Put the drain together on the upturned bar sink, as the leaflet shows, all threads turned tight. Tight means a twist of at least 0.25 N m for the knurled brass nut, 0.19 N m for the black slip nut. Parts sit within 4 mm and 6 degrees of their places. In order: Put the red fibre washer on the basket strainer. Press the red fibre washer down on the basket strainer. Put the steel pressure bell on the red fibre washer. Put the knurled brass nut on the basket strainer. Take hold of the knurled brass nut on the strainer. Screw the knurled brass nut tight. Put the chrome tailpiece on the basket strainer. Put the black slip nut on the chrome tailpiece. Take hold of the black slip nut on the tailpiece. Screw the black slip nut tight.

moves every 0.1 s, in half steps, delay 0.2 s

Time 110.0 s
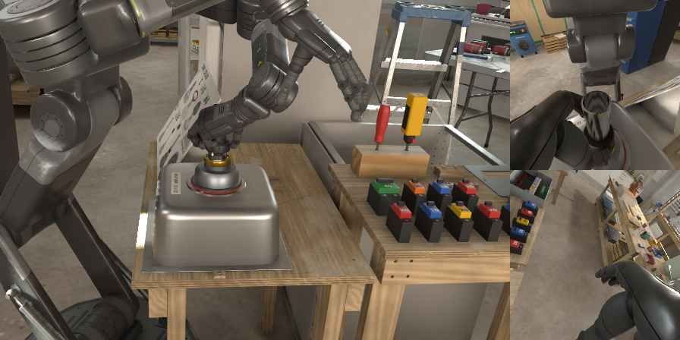C523 R528553440500600500595500469096t515488623i521606624m504606625r487607622l472604602e439530414 L488598508503585553600500495050t514486624i524421626m506421625r490458556l478458551e505536551

Lt501503500i500496500m501495500r500502506l501502505
L496498502501498498500r500501505l500502504
L499498502500480500500m500499500l501502504e507512513
L502498504500456500500m500501500r500500502l501502503
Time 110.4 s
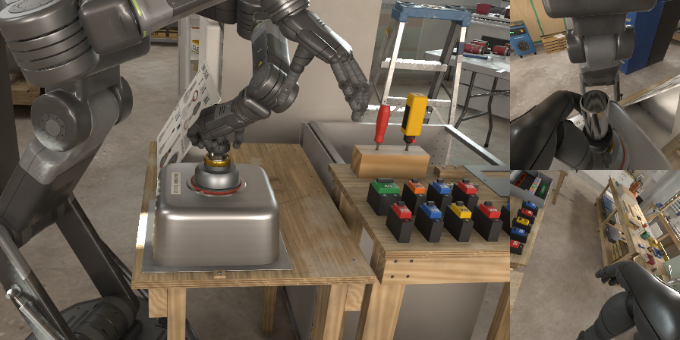C523 R529553440500600500595500469096t515488623i521606624m504606625r487607622l472604602e439530414 L489598508503585553600500495059t515490625i524417626m507416625r490459560l478460554e505536550

L508500506498426499500r500500502l501501503
L510498507498408499500r500500502
L510498507498398499500r500500502
L507498508500396500500r500500502l500500501
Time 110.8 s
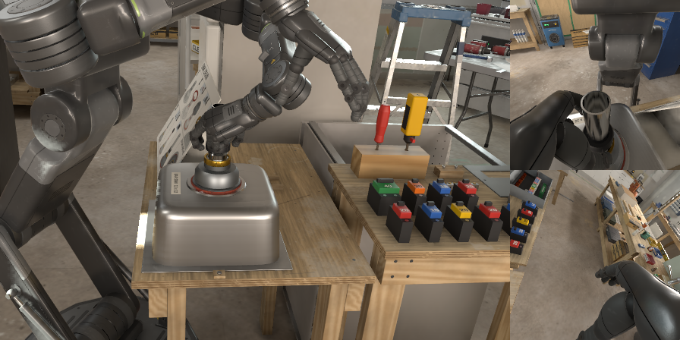C523 R529553440500600500595500469096t515488623i521606624m504606625r487607622l472604602e439530414 L489598508486585551596499527059t515490624i524416626m507416625r490459563l479462558e509538557

L503498510500396500500r500500502l500500501
L503498510497396500500
L503496512497396500500
L503498512498398499500
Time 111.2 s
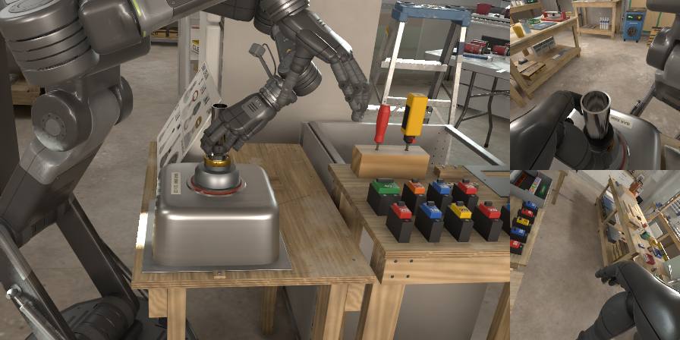C523 R529553440500600500595500469096t515488623i521606624m504606625r487607622l472604602e439530414 L489598508457585531557498582059t515490625i524416626m507416625r490459565l479462559e516538582

L500498510500414500500
L494496505497436500500e499428537
L493496502497448500500e499390494
Re498492499 L498496503499450502500
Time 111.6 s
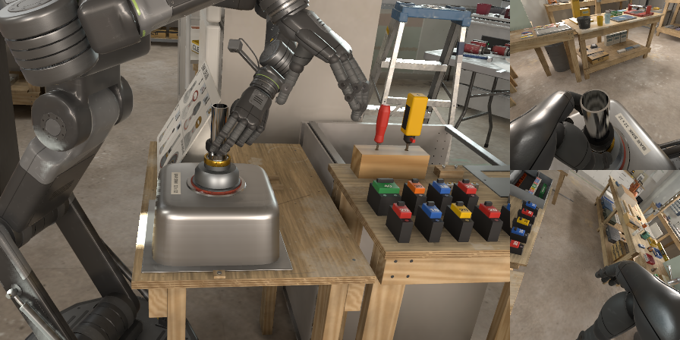C523 R529553440500600500595500469096t515488623i521606624m504606625r487607622l472604602e438530414 L489598509447585500499499600059t515490625i524416626m507416625r490459566l479461559e516532605

L499498504500440500500
L498498506500428500500
L498500509500414497500e480412421
L498500509500404497500e493472444
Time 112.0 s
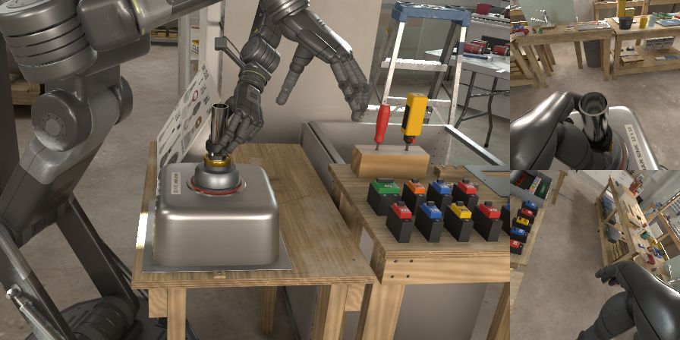C523 R529553440499600500595501469096t515488623i521606624m504606625r487607622l472604602e438529413 L488597509450584480463500593059t515490625i524416626m507416625r490459566l479461559e516509600

L497500510501400498500t500496500i500504500m500505500e508530463
L493502510501400498500t500495500i500510500e522586471
L490502507500406500500i500505500m500505500e525624474
L488502506500416500500t500501500i500505500m500505500e517634465
